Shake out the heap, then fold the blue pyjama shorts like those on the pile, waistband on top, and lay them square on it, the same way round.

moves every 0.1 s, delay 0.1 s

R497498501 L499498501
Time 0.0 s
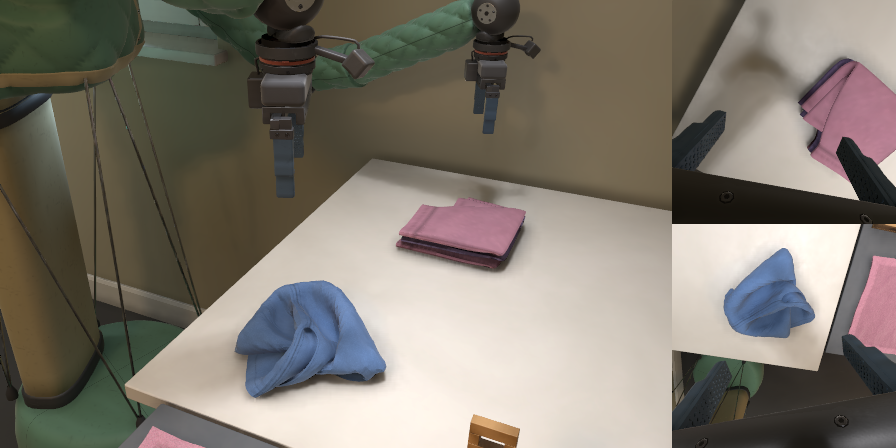C528 R488581430500600500496500400110e374489387 L576609560500600500496500400110e477600625

R499498503 L499498504 B500499499
R500498506500499500500 L498498509500499500500e503497504 B501498497
R500498508e506528496 L498499512e504497510 B502497495
R500497507500499500500e506523497 L498499510e504496509 B502498494
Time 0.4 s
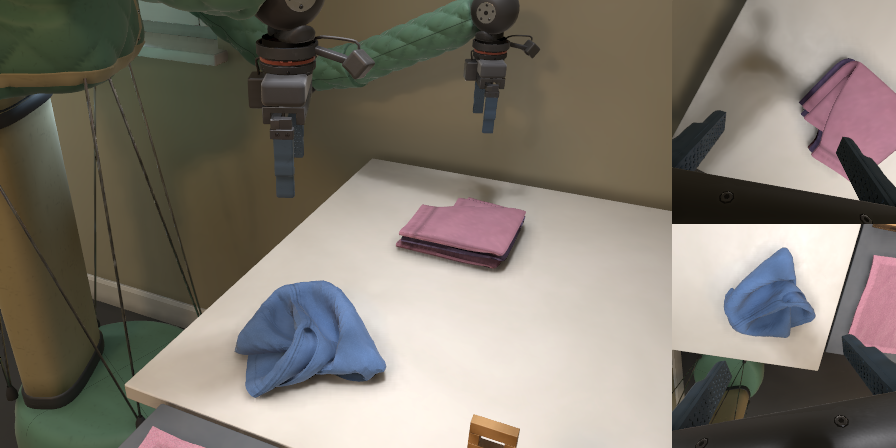C528 R488581431500600500496500400110e374492386 L575609561500600500497500400110e477600626

L499498506
hold
hold
hold
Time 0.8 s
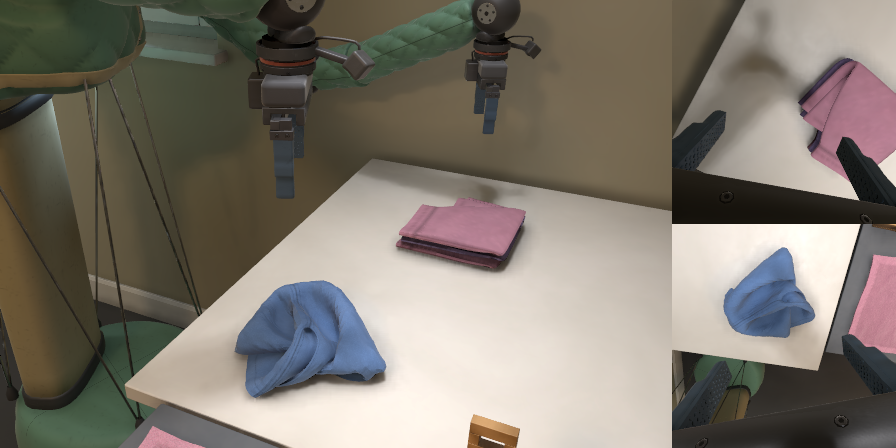C528 R488580430499600500496500400110e373495385 L576609560500600500496500400110e478600627

hold
R496499500 L499499500
hold
hold
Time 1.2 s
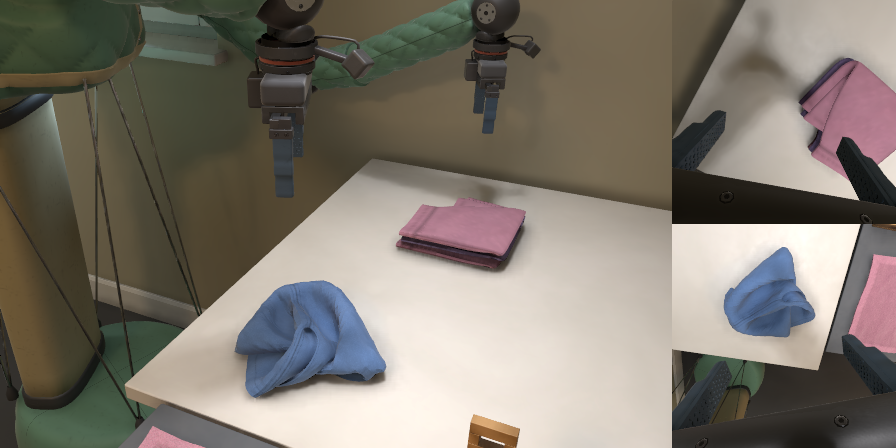C528 R488581431499600500496500400110e373495385 L576609560500600500496500400110e478600627

hold
Re504499500
hold
hold
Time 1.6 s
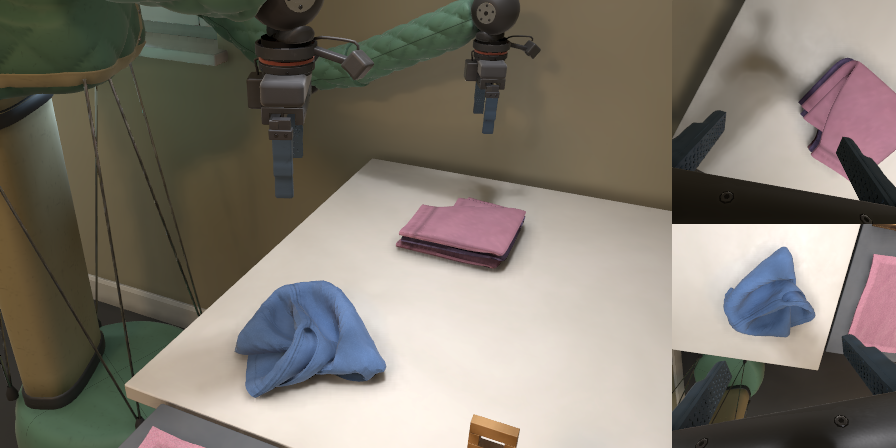C528 R487581431499600500496500400110e373494385 L575609560500600500496500400110e478600627

hold
R497498500
hold
hold
hold
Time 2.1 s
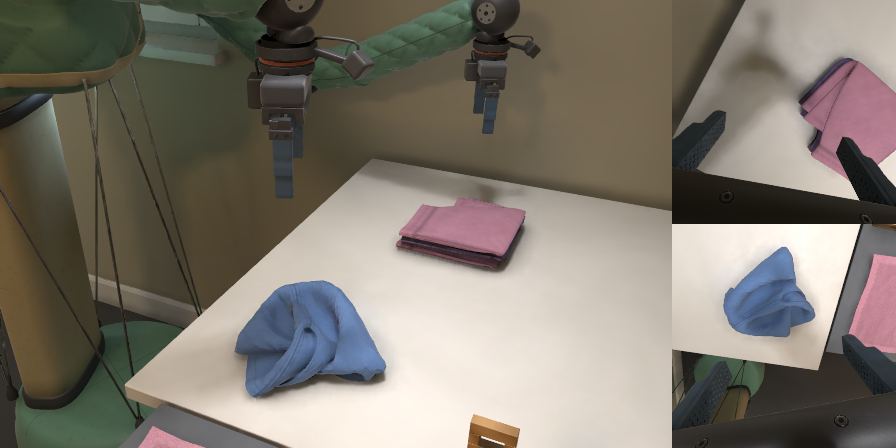C528 R487581431499600500496500400110e373493385 L575609560500600500496500400110e478600627

hold
hold
Re507498501
hold
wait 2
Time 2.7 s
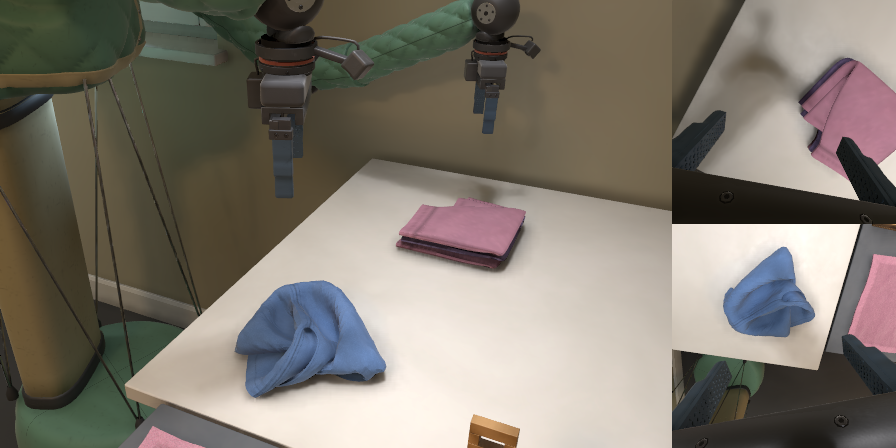C528 R487581431499600500496500400110e374491385 L575609560500600500496500400110e478600627

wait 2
R497498502
R498498504 B501499498
R500498506500499500500 B501498496
R502498508 B502497494
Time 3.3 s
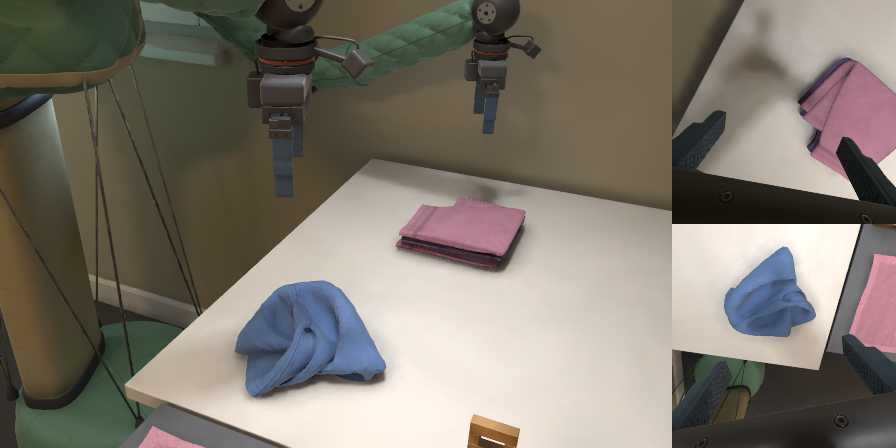C528 R487581431499600500495500400110e374492385 L576609559500600500495500400110e478600627

R503498511500499500500 B503496493
R504498514500498499500 B503495491
R506498517500497499500 B504494489
R506498519500497500500 B505493488
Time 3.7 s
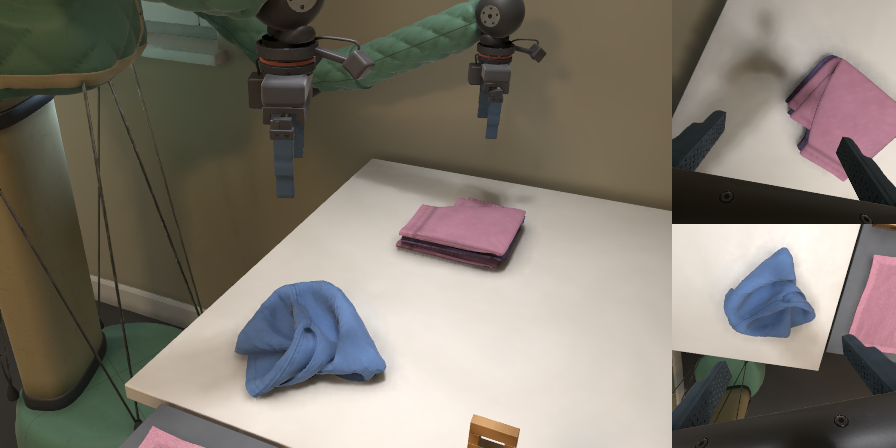C528 R488581431500600500496500400110e375490383 L576609552500600500493500400110e480600623

R507497521500497500500 B505493487
R509498523500497500500 B505492485
R509498526500497500500 B506491483
R510497527500497500500 B506490482
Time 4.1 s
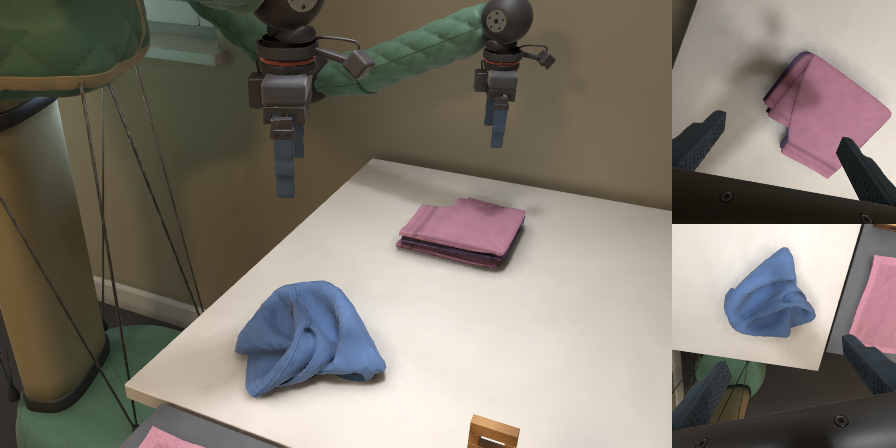C528 R488581431499600500496500400110e380480382 L577609540500600500489500401110e484600615

R511498528501496500500 B506490481
R512498530501496499500 B507490480
R512498532500496499500 B508489479
R513498533500496500500 B508488479
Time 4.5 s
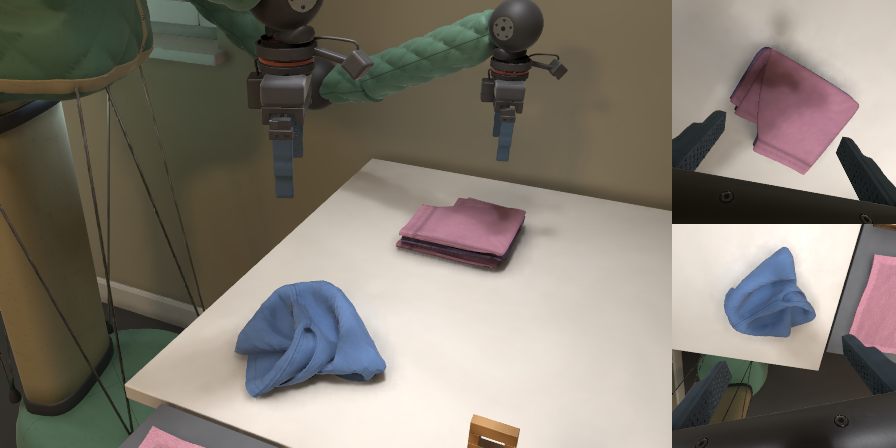C528 R487581431500600501496501400110e385470381 L577609524500600500484500401110e488600604

R514498533500496500500 B508488478
R514498533500496500500e542489513 B508488478
R513498533500495500500 B508488477
R513498533500495500500 B507488478
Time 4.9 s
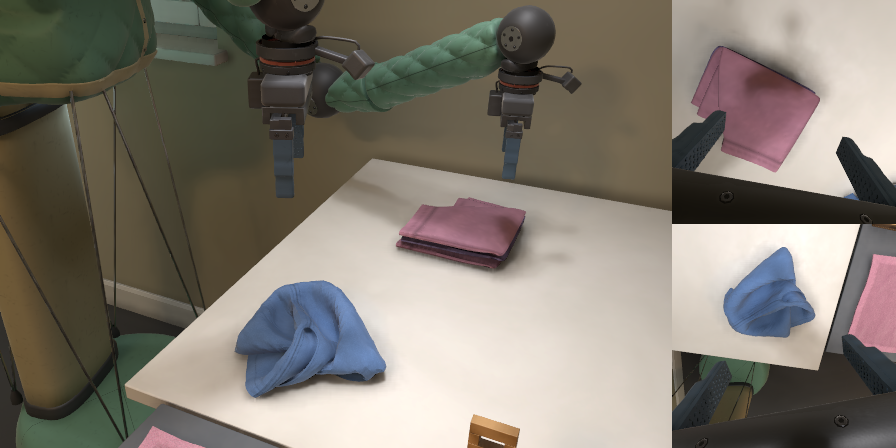C528 R488581431499600500496500400110e391461378 L576609502500600500477500403110e493600587

R513498534500496499500 B507488478
R513497534500496499500 B508488479
R514497534501496500500 B508489478
R514498531501496500500 B507489479
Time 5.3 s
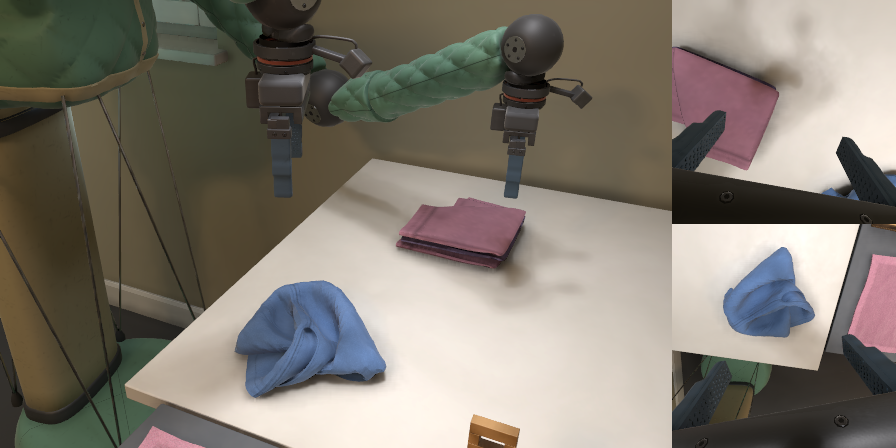C528 R487580431500600500496500400110e394457377 L573609486500600500471500404110e495600577

R513499529500496500500 B507489480
R511498529500496500500 B507489481
R511498529500496500500 B507490481
R510499527500497500500 B506491483
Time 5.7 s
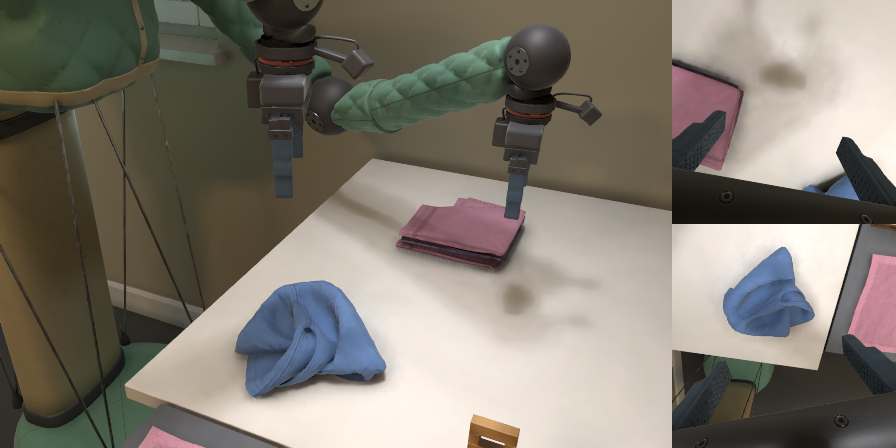C528 R487581430499600500495500400110e399453375 L570609467500600501465500406110e498600561

R510498525500497499500 B506492484
R509498522500497499500 B505493486
R507498519500497500500 B504493487
R507498518 B504494489
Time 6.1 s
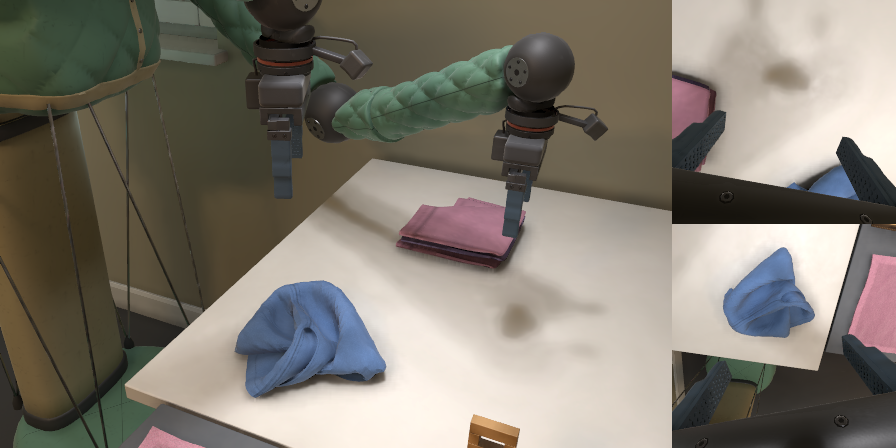C528 R487581430500600500495500400110e401451374 L567609456500600500462500408110e498600554

R506498515500498500500 B504495490
R505499513 B503496492
R504499510500499500500 B502496494
R502498508500499500500 B501497496
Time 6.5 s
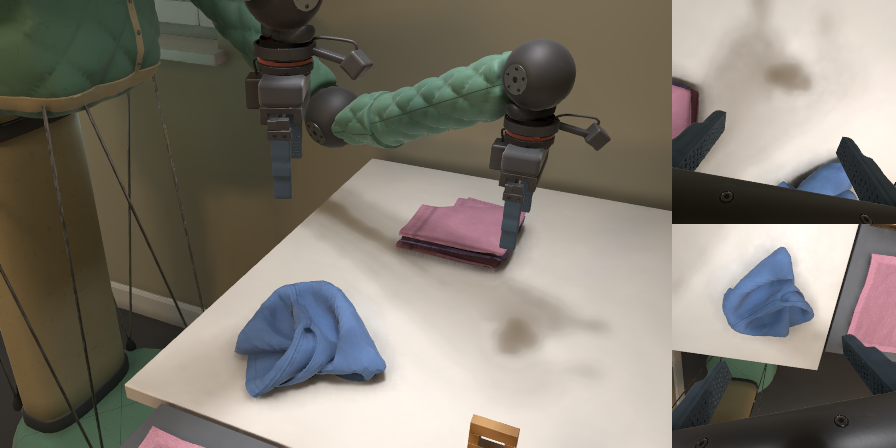C528 R487581430499600500495500400110e402450374 L565609449500600501459500409110e499600547

R501498506 B501499497
hold
hold
hold
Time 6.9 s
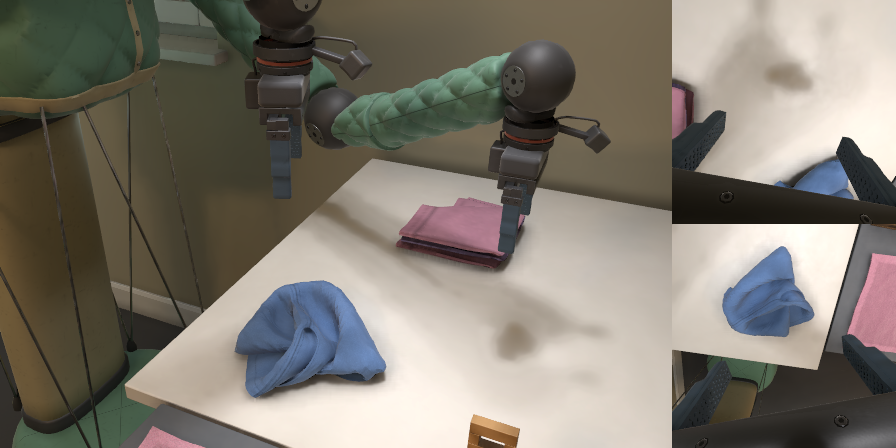C528 R487581430499600500495500400110e403450373 L564609447500600500459500409110e499600545

hold
hold
L491498514499506499500e508502518
L483499528498513498500e510509538
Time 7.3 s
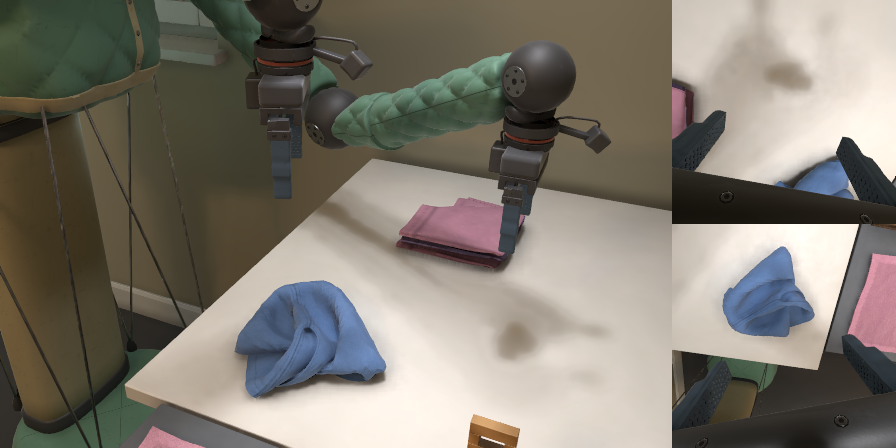C528 R487581430499600500495500400110e402450373 L564609447500600500458500409110e499600545

L480500536497516497500e511511548
L479500535497517497500e514505551
L479501532497516498500e520497553
L478502530497516498500e523490555
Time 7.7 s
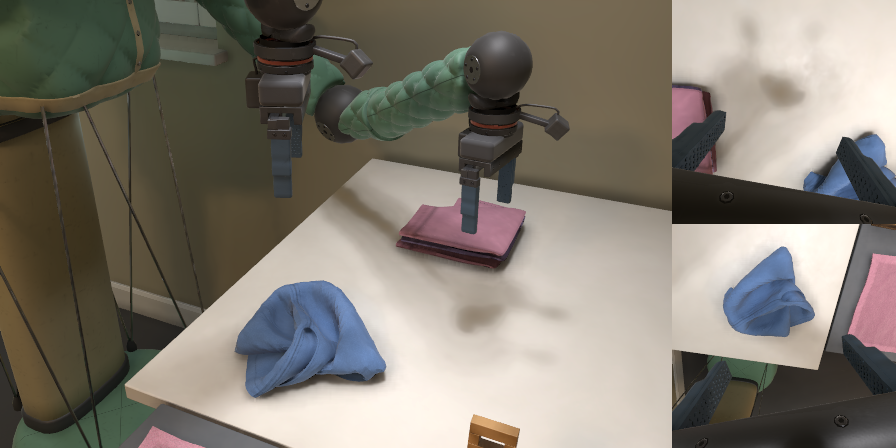C528 R487580430499600500495500400110e403450373 L556609460505600496439500421110e503605564

L478502528497516498500e523485553
L478502526498516498500e522481550
L477503524498517498500e522478547
L475502523497517498500e515483541
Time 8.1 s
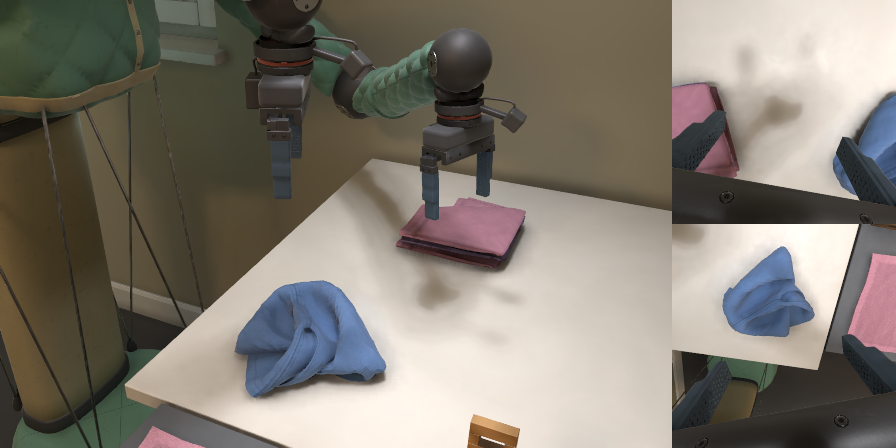C528 R487581430499600500495500400110e402450373 L547611470507599492423500437110e512600588

L474503520497517499500e505494532
L474503517497516500500
L474504515497516500500
L475504515497516500500
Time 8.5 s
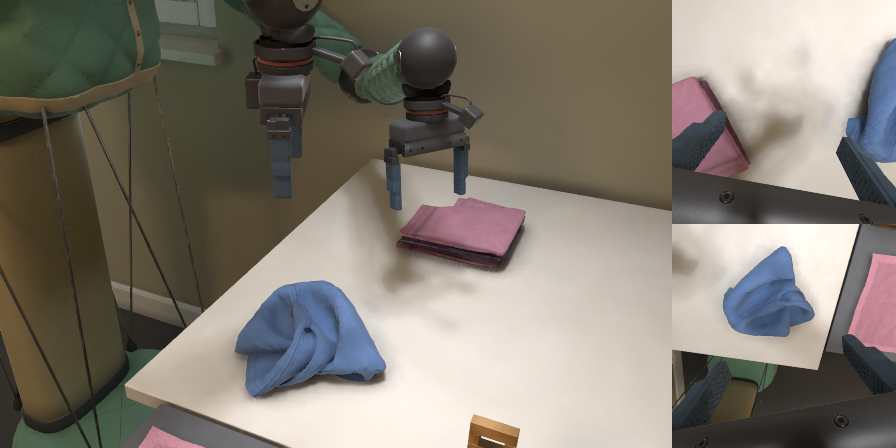C528 R487581430499600500495500400110e402450373 L537613478506599486410500456110e515596603

L474506515498517500500
L475506514498516500500
L474507514497517500500
L474508514497516500500
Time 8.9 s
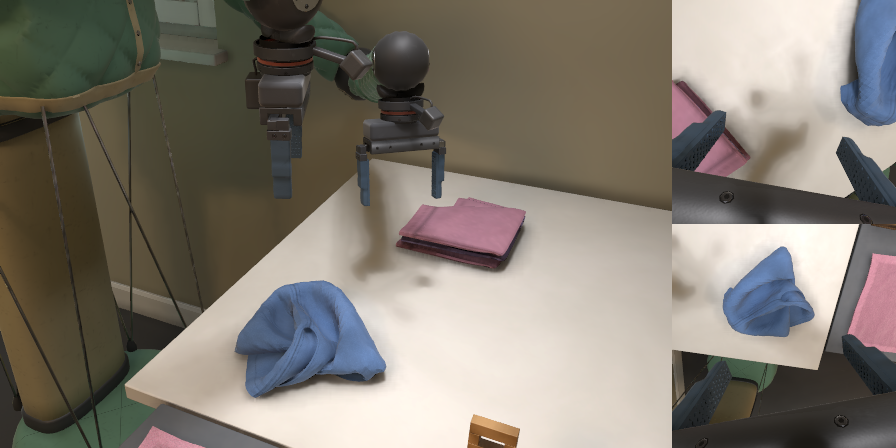C528 R487581430499600500495500400110e402450373 L525616484503598481402499481110e512598615

L500499501500500500500
hold
L499499501
hold
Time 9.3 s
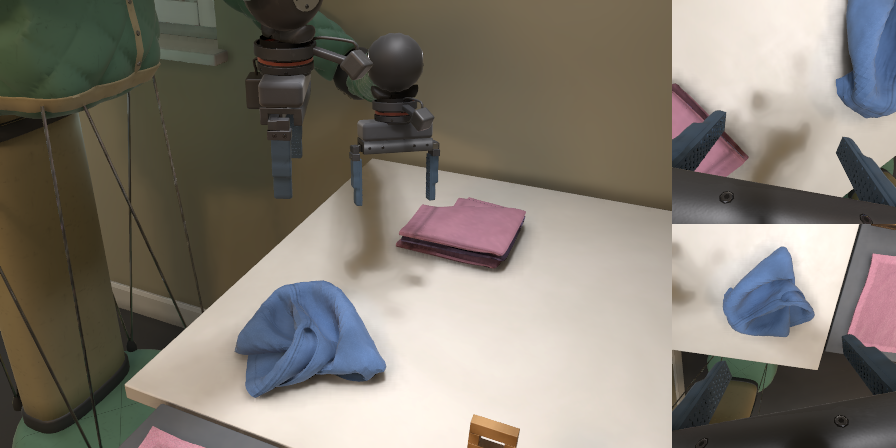C528 R487581430499600500495500400110e402450373 L525616484503598481402499481110e512598615

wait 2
B500497501
B498490503
B496481507
B495471511
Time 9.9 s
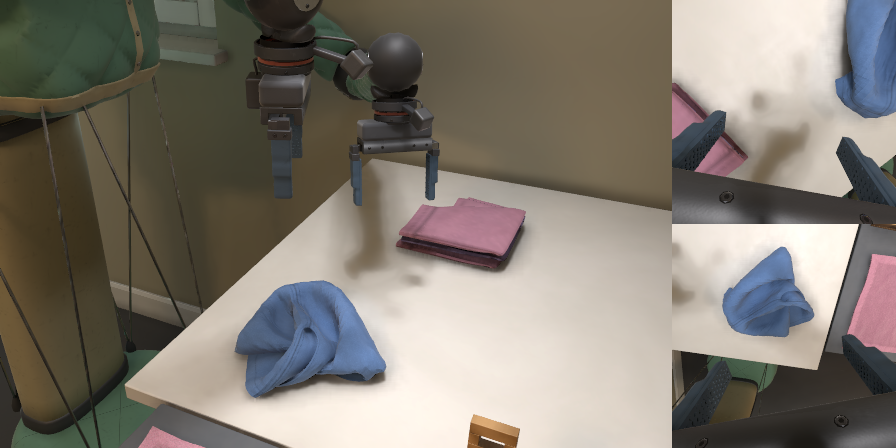C528 R487581430499600500496500400110e402450372 L525616483502598481402499481110e511598614

B494462514
B492454517
B491449519
B491446520
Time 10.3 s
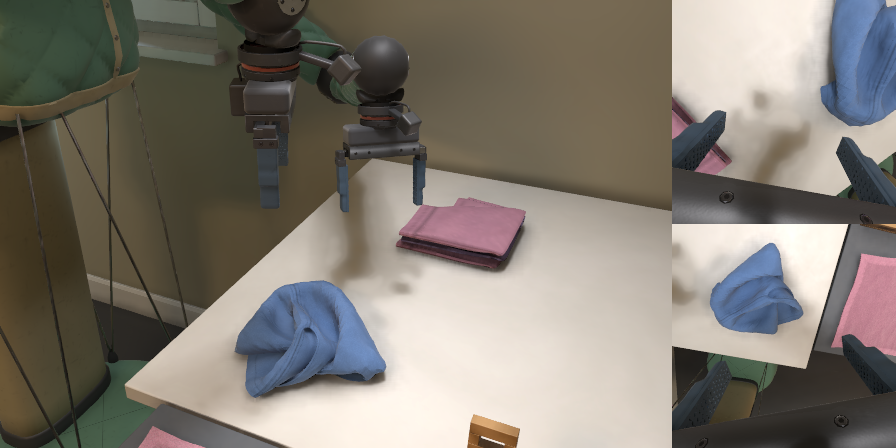C528 R483580422499600500499500400110e400450361 L519616477503598481403499477110e500598607

B490443521
B490443521
B491445520
B491448519
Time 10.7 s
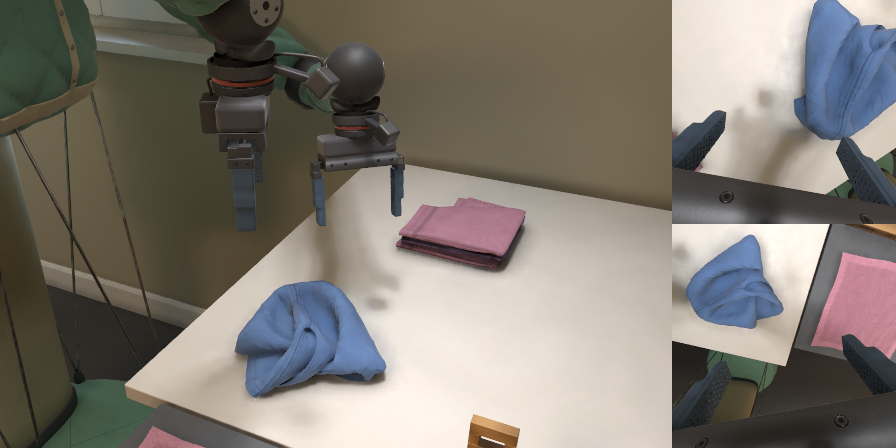C528 R476581408499600500506500400110e398450340 L508616465505598481404499471110e480598592

B492452517
B493460515
B494468512
B496478508
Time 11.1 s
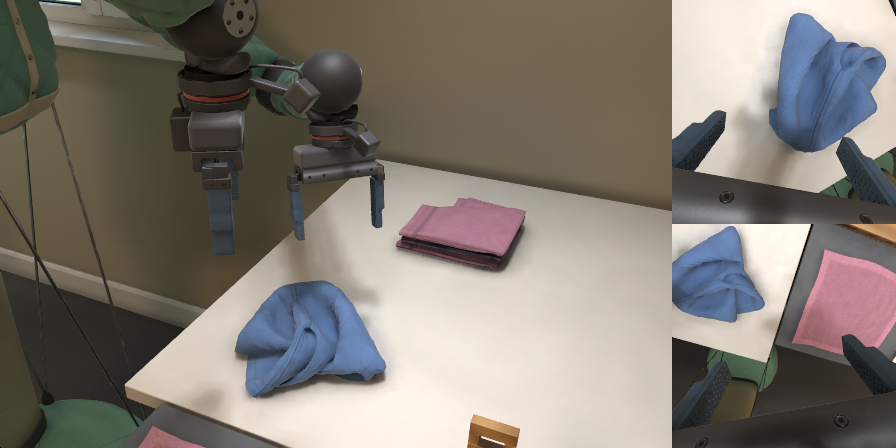C528 R472581397499600501511501401110e398450327 L502616456506598482406499466110e467598583

B498487504
hold
L500499502
hold
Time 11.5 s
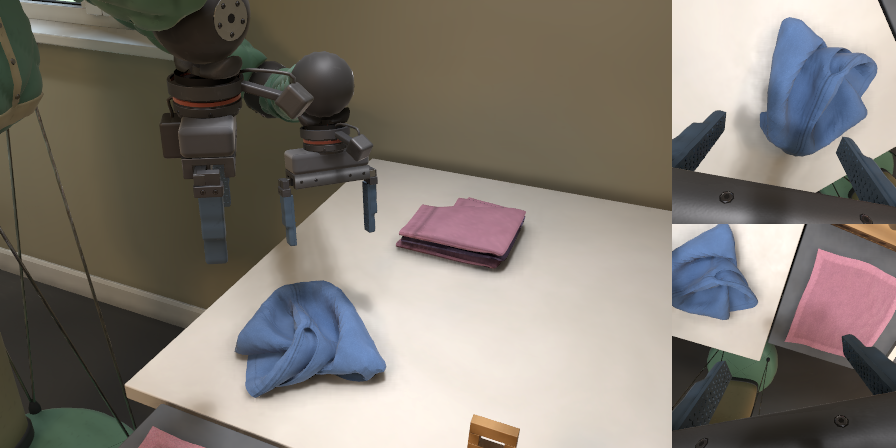C528 R471581395499600500512500401110e398450325 L500616454506598482406499465110e465598581

hold
hold
hold
hold
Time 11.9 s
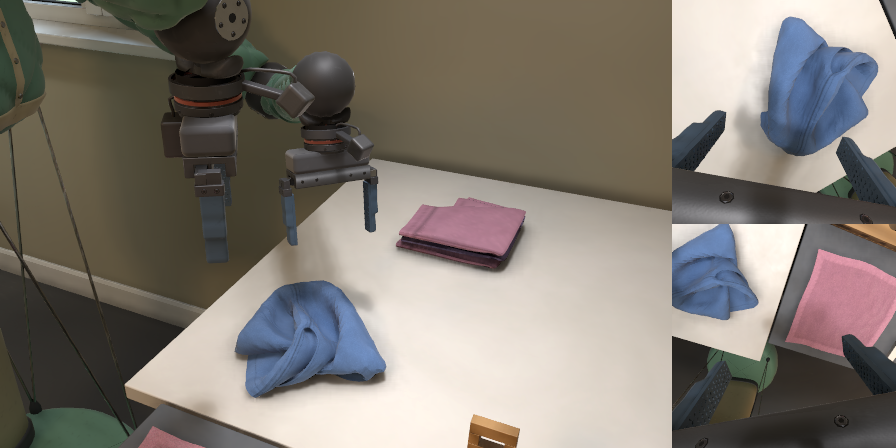C528 R471581395499600500512500401110e397450324 L500616454506598482406499465110e466598581

hold
hold
L505501509499508500500
L511503516497515499500
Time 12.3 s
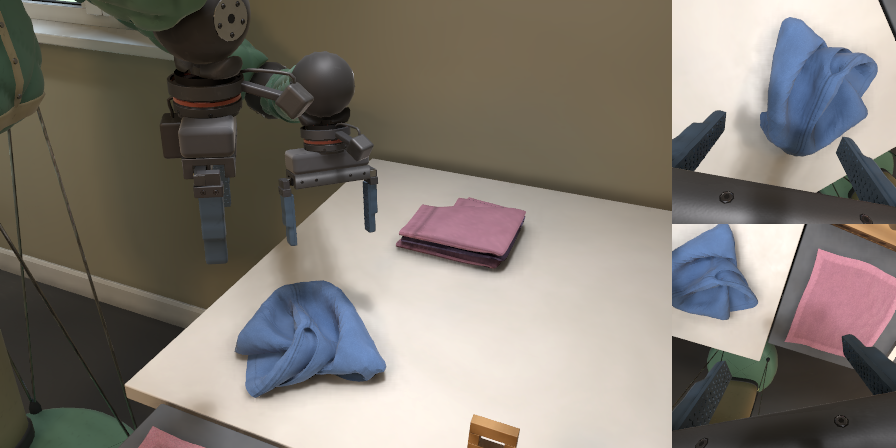C528 R471581395499600500512500401110e397450325 L500616454506598482406499465110e466598581

L515506520496519499500
L513507519496519499500
L511508516497519499500
L510509515497519499500
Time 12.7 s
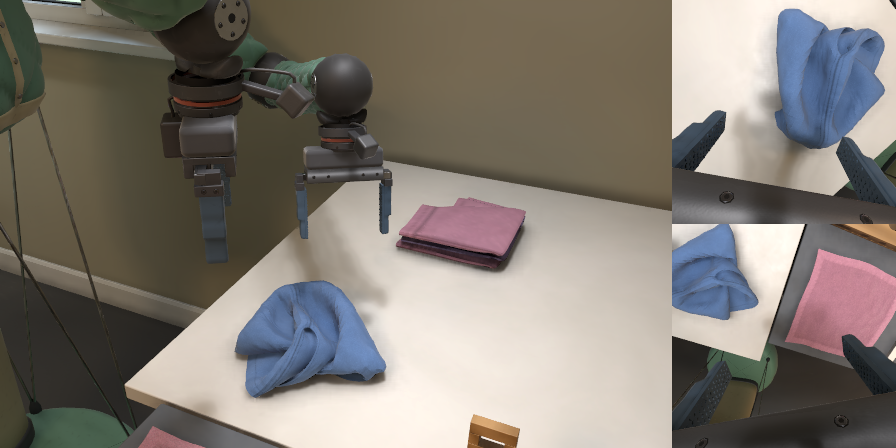C528 R471581395499600500512500401110e397450325 L505618461502597477401499489110e465594590

L509510512497519500500
L508511511497519500500
L506512508496519500500
L505514508496519501500
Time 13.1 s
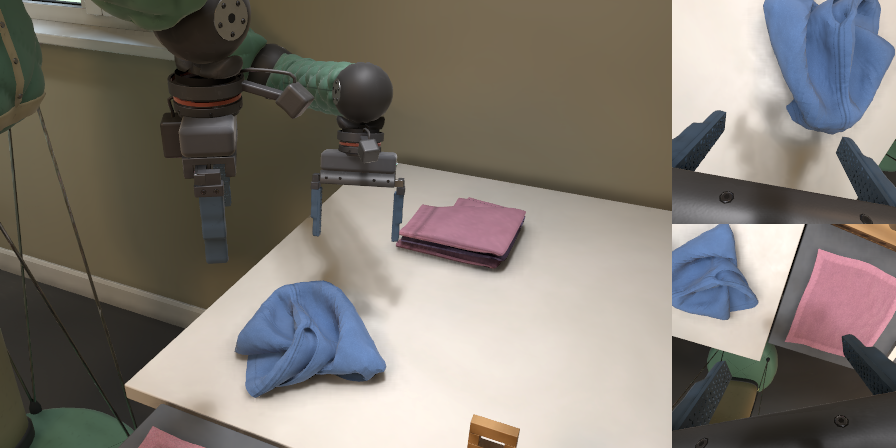C528 R471581395499600500512500401110e397450324 L509623466495596473401499516110e464591596

L504515508497518501500
L504516508497518501500
L503518506497519501500
L502520505497519502500
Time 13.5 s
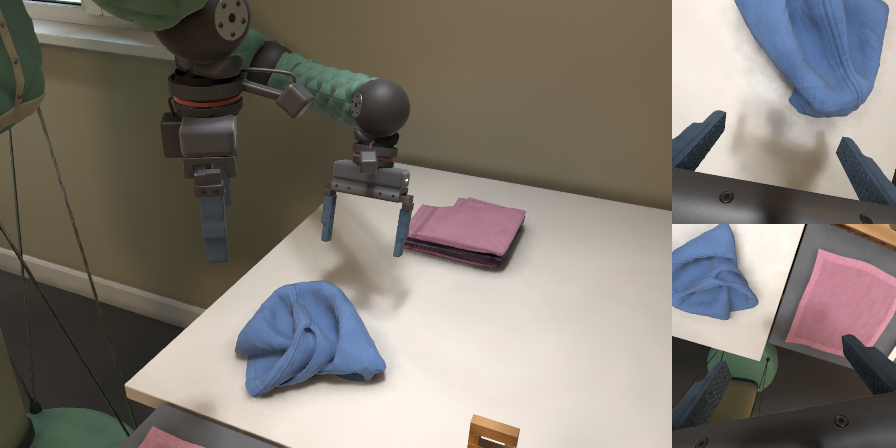C528 R471581395499600500512500401110e397450325 L512630469486595471409500542110e464590598

L502522504497519502500
L501521503497518501500
L500512502498511500500
L499504501
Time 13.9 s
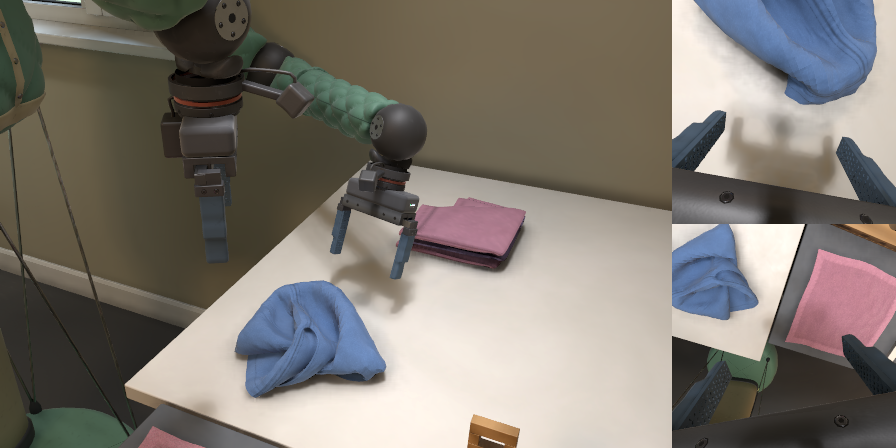C528 R471581395499600500512500401110e397450325 L513639470476593472424500565110e464591596

hold
hold
hold
hold
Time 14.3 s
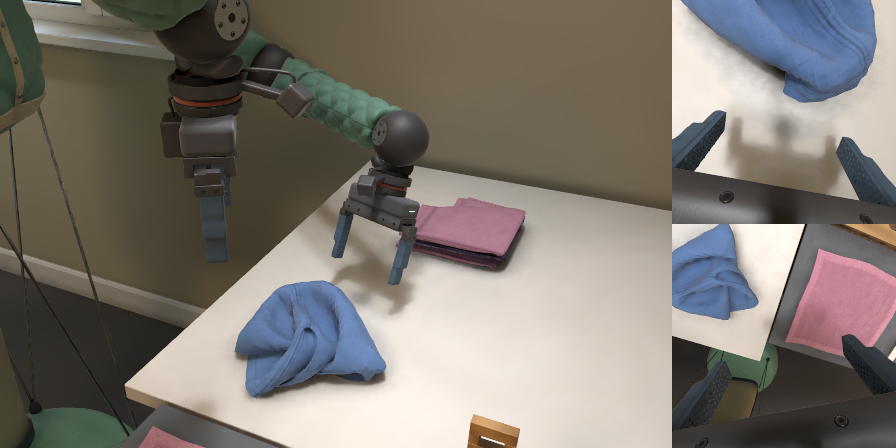C528 R471581395499600500512500401110e397450324 L513640471475593472426500568110e464591596

L499498501
hold
hold
L499498500
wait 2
L494501496499500501482
L488504491499500502463
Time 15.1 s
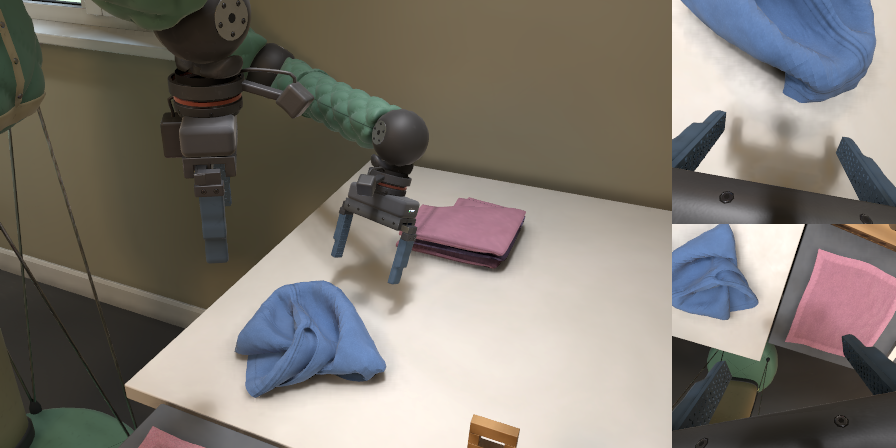C528 R471581395499600500512500401110e397450325 L513640470475593472426500568110e464591596

L486507489498500502500
L487509489498500501474
L488511489498500501500
L489511490498500501500
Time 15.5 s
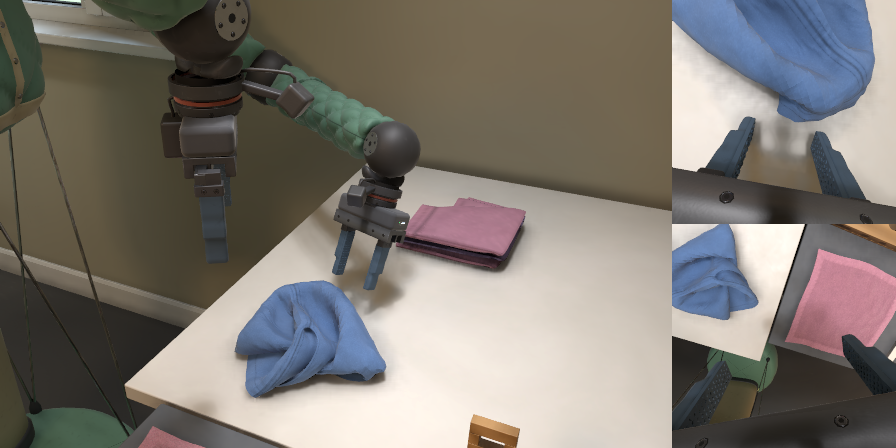C528 R471581395499600500512500401110e397450325 L508644466473591470426500568056e463594594

L491513493499500501500
L493514494
L494515495
L495515496
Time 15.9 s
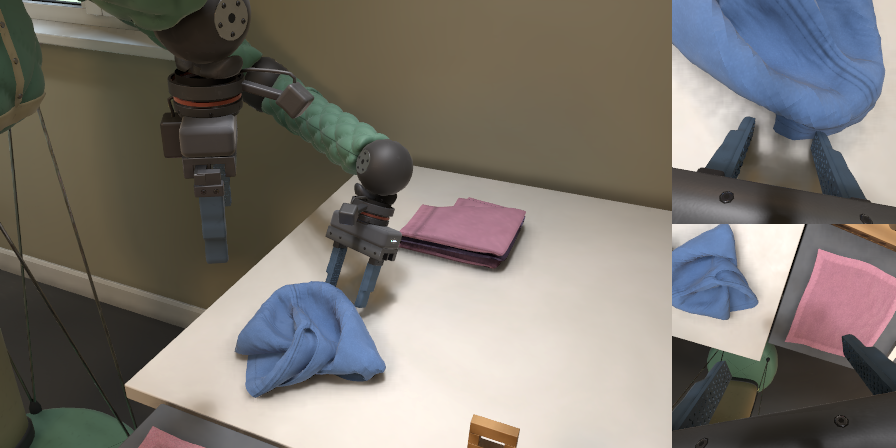C528 R471581395499600500512500401110e397450325 L504651462471591469426500568056e461598591

L497510498
hold
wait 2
L498499500500500500490
L497499499500500500479
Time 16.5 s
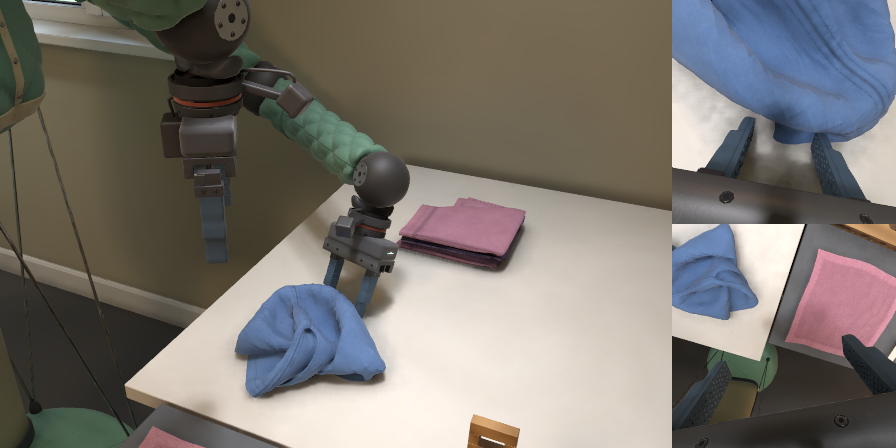C528 R471581395499600500512500401110e397450325 L504654461471591469426500568056e460600590

L497499498
L497500498
hold
hold
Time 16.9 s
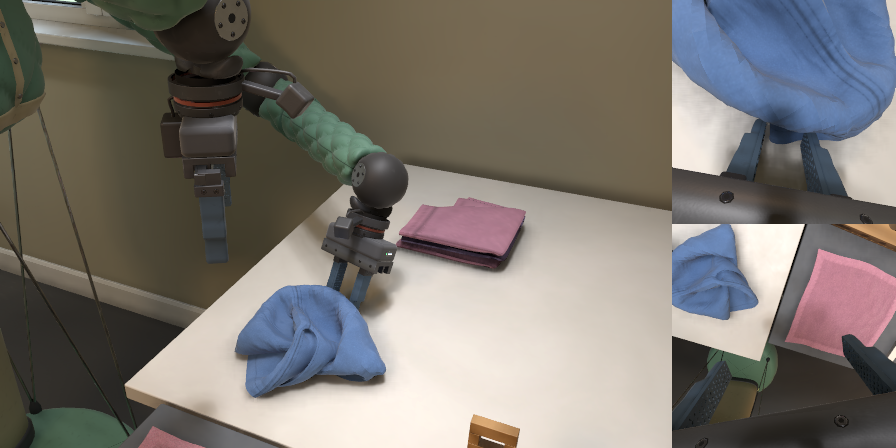C528 R471581395499600500512500401110e397450325 L503654461471591469426500568035e460600590

L498500500500500500489
hold
hold
hold
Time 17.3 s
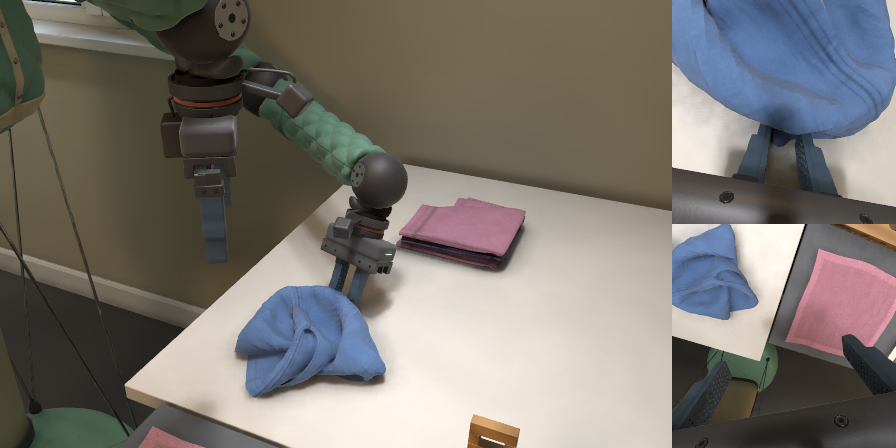C528 R471581395499600500512500401110e397450325 L503654461472591469426500568025e460600590

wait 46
L498500500499500500490
hold
hold
L499500500500500500497
hold
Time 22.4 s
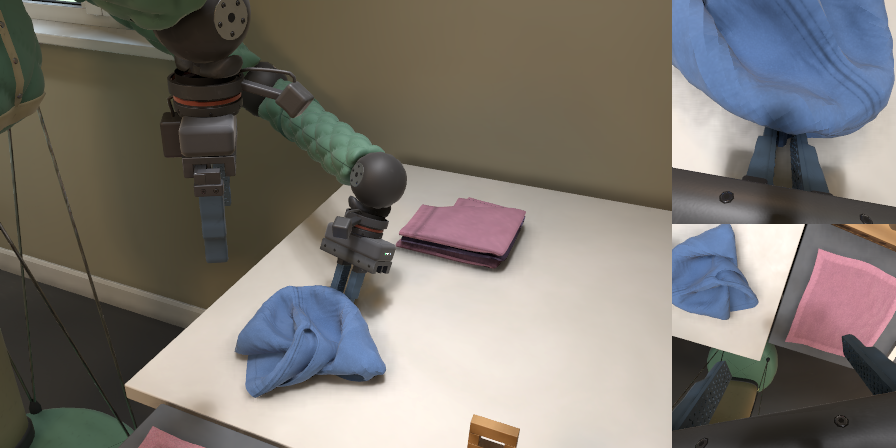C528 R471580395499600500512500401110e397450325 L502654461472591469426500568013e460600590

hold
L499500500500500500494
L499500500500500500494
hold
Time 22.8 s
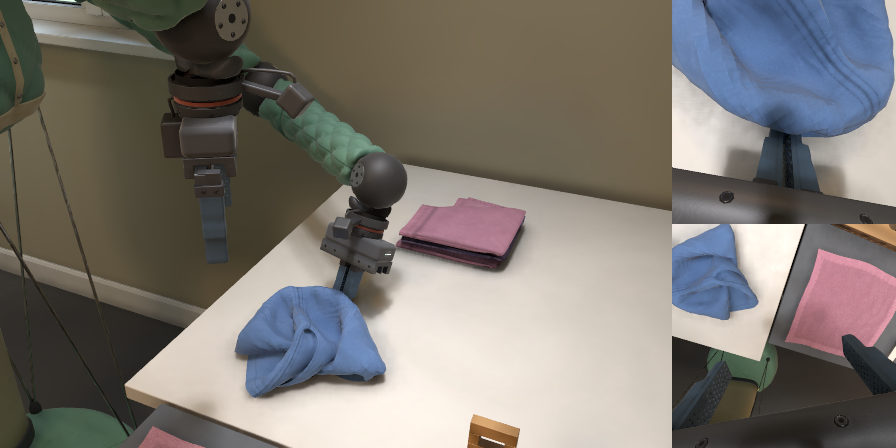C528 R471581395499600500512500401110e397450325 L503654461471591469426500568004e460600590

L499500500499500500495
hold
hold
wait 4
L501482503499497501500
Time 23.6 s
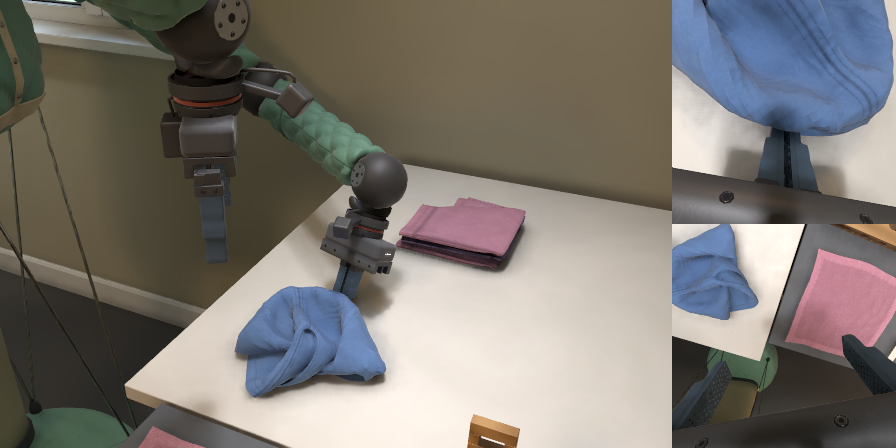C528 R471581395499600500512500401110e397450325 L503654461471591469426500568003e460600590

L503463505499495501500
L505452506498494501500
L503452505498494502500
L503453505497494502500
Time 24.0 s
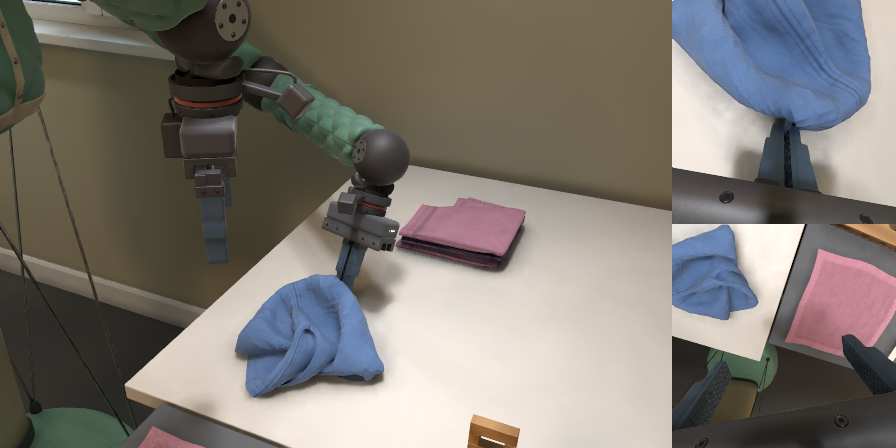C528 R471581395499600500512500401110e397450324 L504640462472590465422500563003e461596594

L503452504496495502500
L502453503496496503500
L502453503496496503500
L503453503496496502500
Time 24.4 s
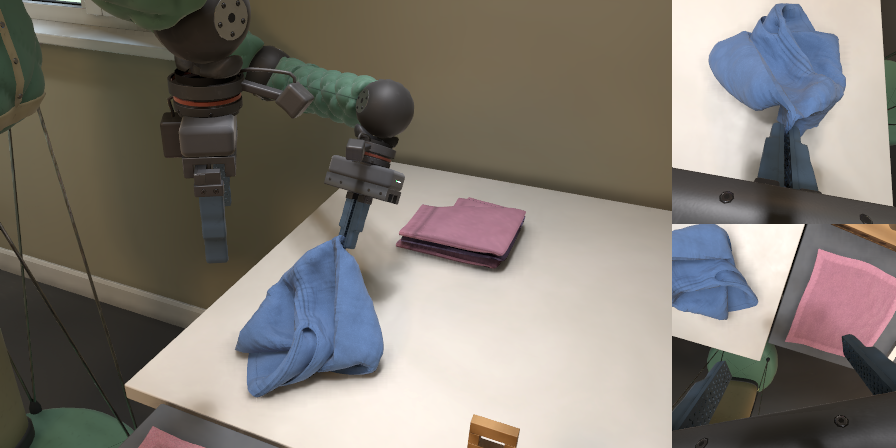C528 R471580395499600500512500401110e397450324 L505623463472587460418501558003e463592597

L503454503496496502500
L502451502496496502500
L502453502496496502500
L502454502496495502500
